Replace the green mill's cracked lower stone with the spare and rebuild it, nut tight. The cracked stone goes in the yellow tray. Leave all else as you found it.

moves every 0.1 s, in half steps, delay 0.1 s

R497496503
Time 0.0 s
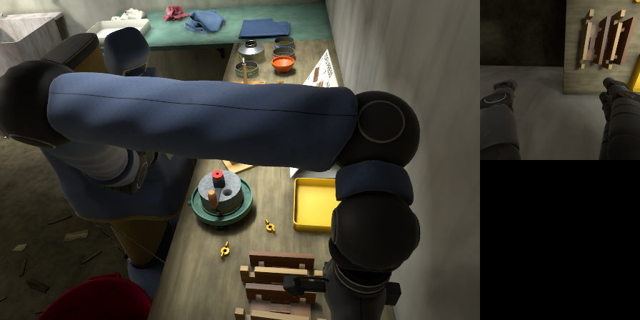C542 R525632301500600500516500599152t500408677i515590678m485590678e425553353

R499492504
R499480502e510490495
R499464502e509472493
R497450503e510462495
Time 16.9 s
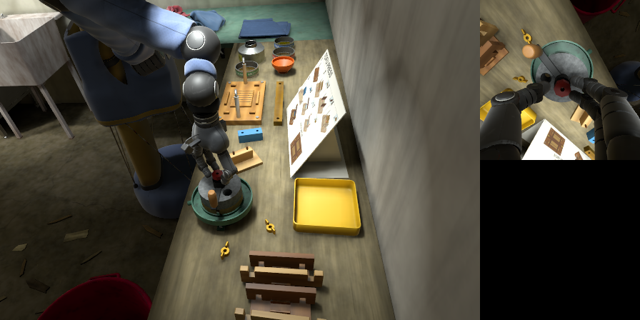C542 R469655415501600500448500585036t500471677i515528678m485529678e377547480

R495498502502600501500
R497496503502598501500
R497498503499598502500
R497498503499598502500
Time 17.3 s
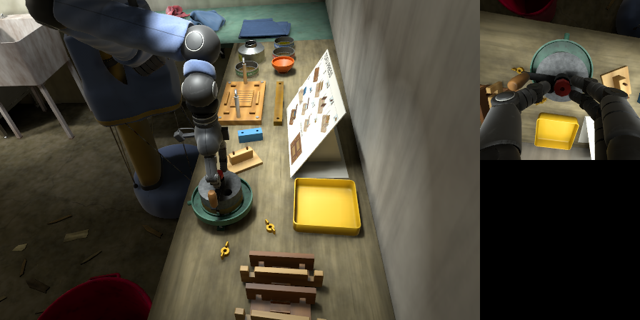C542 R469655415501600500522500598036t500471677i515529678m485529678e374555474

R497498503502598501500
R497496503503598499500
R499496504500594500500e503526482
R499498504500588500500e511500498
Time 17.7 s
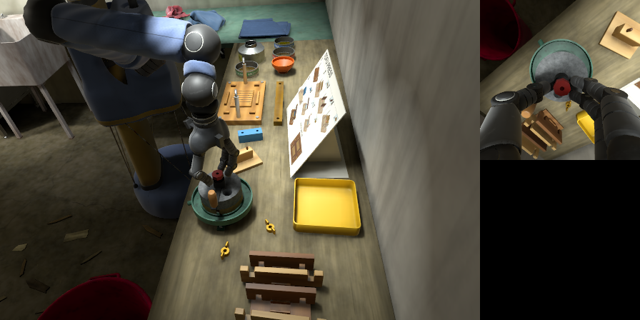C542 R468655415501600500578499563036t500471677i515529678m485529678e372561470

R499498504500584500500
R497496503500584500500e506512489
R499498504500582500500e511498500
R499496504500582500500
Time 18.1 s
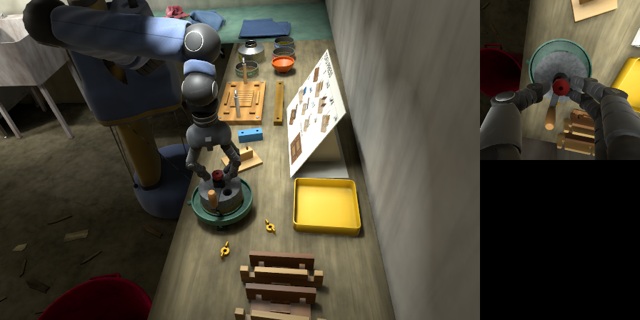C542 R468656415500600500600500494036t500471677i515529678m485529678e372561470

R498496506500584500500e505514491
R499498504501584498500e508498501
R499496502501582498500
R500496504500582500500e506514489
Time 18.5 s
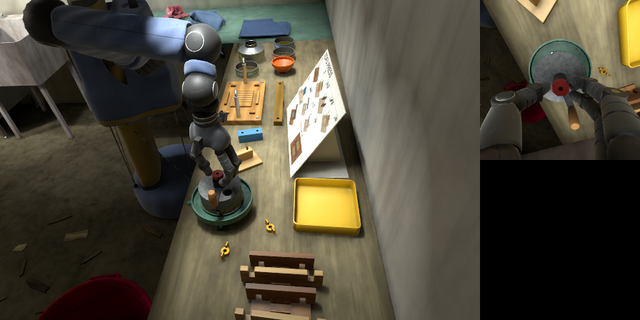C542 R468656416500600500581500442036t500471677i515529678m485529678e372561470

R501500503500578500500t500505500i500495500m500494500e514492503
R499498502500556500500i500491500e517474517
R499494504500532500500t500505500i500496500m500494500e515476516
R499496504501514498500t500501500i500495500m500494500
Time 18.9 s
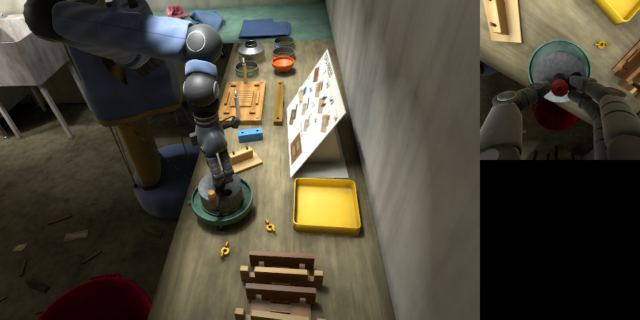C542 R469656416500600500539500408029t500474677i515525678m485525678e373558472

Rt500504499i500498500m500497499
Rt500512496i500492498m500492497
Rt500518493i500488496m500489495
R499496502m500489496
